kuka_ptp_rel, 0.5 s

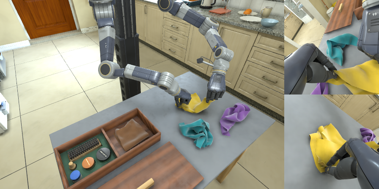R joints 20 41 -62 65 65 -63 -55, 507 -1 21, 0 2 -100, 18 98 2, 0, tips 14 37 126, 17 50 125, 7 44 64, -10 41 57, -22 41 52. L joints 30 65 -85 61 -89 42 144, 622 70 100, 8 -11 -99, -57 81 -14, 0, tips 12 -39 126, 17 -48 125, 7 -45 63, -10 -43 56, -22 -42 51. Torso joints 634. Base. Camera 954 -519 654, -65 39 -65, 53 84 -3

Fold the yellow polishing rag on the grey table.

R: PTP_REL {A1 0.30, A2 0.32, A3 -0.27, A4 5.12, A5 -1.60, A6 -2.53, A7 4.60}
R: SET_ring({ring_x -0.1, ring_y 2.1, ring_z -1.3})
L: PTP_REL {A1 1.36, A2 0.76, A3 0.93, A4 0.87, A5 1.86, A6 2.60, A7 -2.82}
L: GRIP(0.5)
